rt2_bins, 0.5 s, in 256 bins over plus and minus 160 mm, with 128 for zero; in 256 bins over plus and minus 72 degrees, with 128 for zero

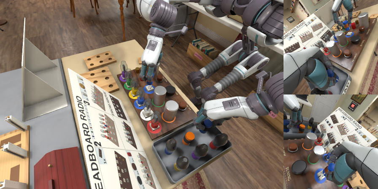R 725 183 122, 1 -1 -100, 74 68 0, 21, tips 21 35 153, 30 78 155, 6 76 154. L 601 464 88, -1 0 -100, -92 40 1, 21, tips 21 -34 153, 30 -76 155, 6 -76 155. Camera 921 612 562, -21 -59 -78, -95 33 1

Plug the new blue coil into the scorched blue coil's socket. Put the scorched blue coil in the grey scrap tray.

0 128 128 120 128 128 128 242 129 129 127 128 128 128 128 128 128 127 128 119 128 128 128 242 128 128 128 128 128 128 128 128 128
